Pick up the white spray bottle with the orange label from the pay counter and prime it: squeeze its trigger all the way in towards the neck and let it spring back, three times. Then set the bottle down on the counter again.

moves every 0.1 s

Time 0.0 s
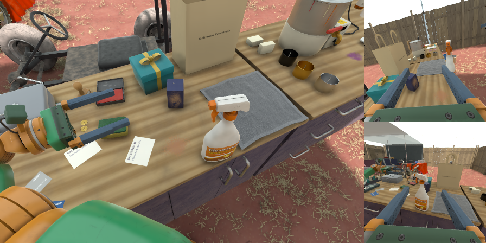C554 R575568272437507577577507563080e581583192 L467583318586508551550512414080e430595242

hold
R496500504500501499500 L507499502499501502500
R491500510500502498500 L518498505496502506500
R486501515499502497500 L528497507494504510500
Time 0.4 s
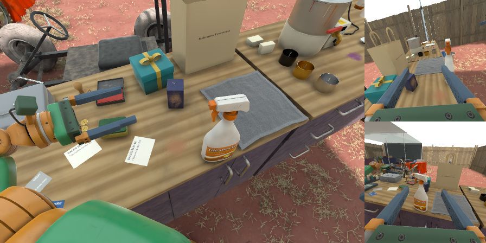C554 R572568275438508578579505562080e580584192 L473582320586516548547511413080e428594245

R483501519498502497500 L536495508493505513500
R482501522498503497500 L539494507492505514500
R480501524499504496500 L540492504492505513500
R480501523499504496500 L539491501493505513500
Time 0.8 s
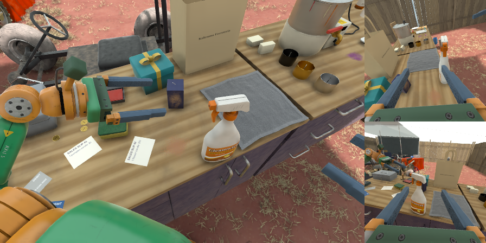C554 R565569284442513580581503558080e582583193 L488580323584537540539510408080e418584260

R481500521499504496500 L537490499494505512500
R483500518499503496500 L532490496494505510500e492444542
R487500513500502497500 L522493496495503508500e499455529
R491499509500502498500 L513494498497501505500e506479520
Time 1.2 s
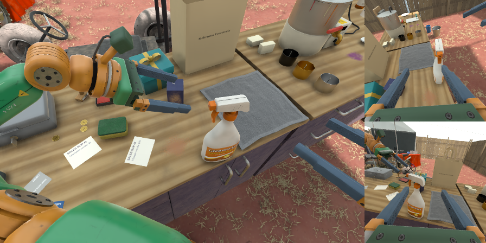C555 R557569292447518583584499554080e587578195 L502576322578556530531507405080e414561278

R492500507 L511494498497501504500e515502522
R492500508500501499500 L513494497497502505500e523513527
R492500509500502498500 L514494497497502505500e527512527
R489500513499502498500e517471510 L521492494495503507500e538505534
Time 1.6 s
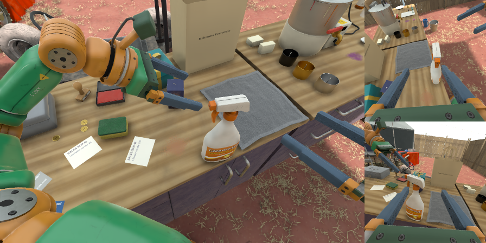C555 R554569296449520584585498553080e591573198 L507574321574562526529505404080e423564289

R485500517499503497500e523452517 L528488490493504511500
R487501513499503497500e513476518 L527486489494504511500
R490500509e501516518 L520488489496503508500
R490498508500501499500 L513491490497502505500
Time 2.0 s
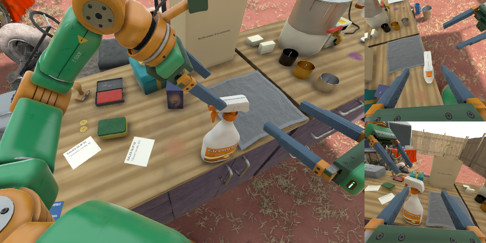C555 R548569303452523585587496550080e596565205 L519568316563576515523501403080e442559302

L506495494
L500498498500501500500
R498500499 L498499499
hold
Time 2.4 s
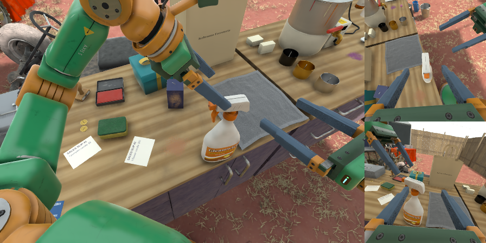C555 R547569304453523585587495549080e597568208 L520567316563577514522500402080e446557304

hold
hold
hold
R499500497 L499500498
hold
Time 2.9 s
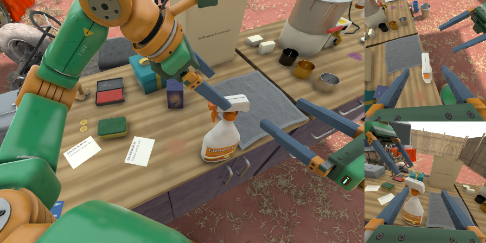C555 R547569304453523585587495549080e596568208 L520568316563577514522500402080e445557304

hold
hold
L507510500
L515520501
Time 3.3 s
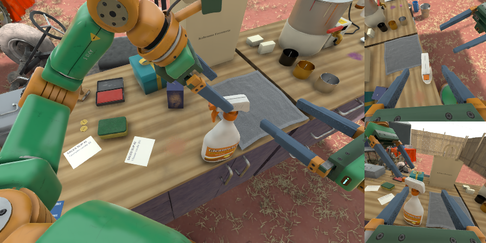C555 R547569303453523585587495549080e597568208 L521569316563577514522500402080e446558304

L520525503
L521526504500500500490
L518522503
L513516502
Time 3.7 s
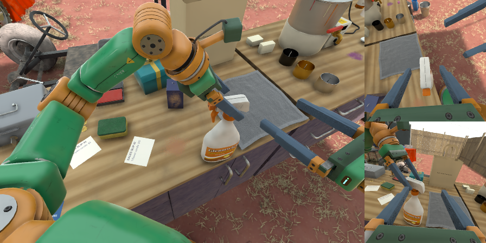C555 R547569303453523585587495549080e596568208 L531581318562577513521500402070e451563304

L506508500
hold
hold
L499499500500500499460
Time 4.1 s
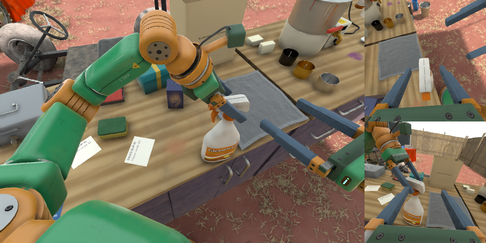C555 R547569303453523585587495549080e596568208 L532582318563577514521500402070e452565304

L499500500500500500460
L499500499500500500460
L499500499500500500460
L499500499500500500471
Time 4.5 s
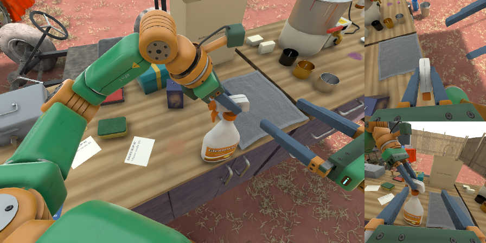C555 R547569303453523585587495549080e596568208 L532582318563577514521500402024e452565304

hold
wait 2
L500488500500499500500
R498500500 L502476503500496500500
R493502509 L509466509501493498500
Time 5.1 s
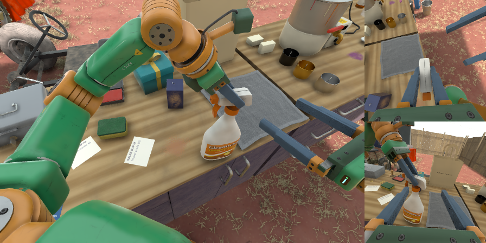C555 R547569304453523585587495549080e596569208 L533576319560578516525500403024e455561304

R487504518500501500500 L514462514501490497500
R484505521500501500500 L516471517501491498500
R485505518 L516483516501493498500
R491503509 L509491509501496497500
